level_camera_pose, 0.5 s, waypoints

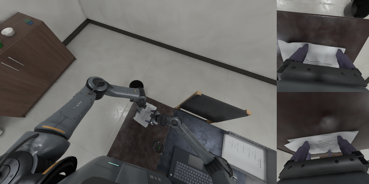R 104 879 99, -41 88 24, -50 0 -87, 94. L 31 882 183, 5 100 -4, 51 0 86, 94. Base. Head 15 69. Camera 1657, 0 93 36, 100 0 0
R526720275459588524450500413094 L508720296505600496551500586094 B500500500 E500500

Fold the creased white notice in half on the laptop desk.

R526718275459588523450500413094 L507719296505600497551500586094
